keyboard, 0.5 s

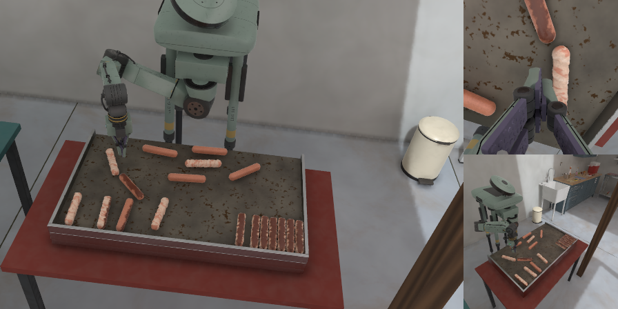R -292 1188 1272, 1 100 0, -95 1 -31, 0. Base. Camera 1284, 6 68 73, 100 -9 0

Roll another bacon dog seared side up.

> a29 f6 w17 q2
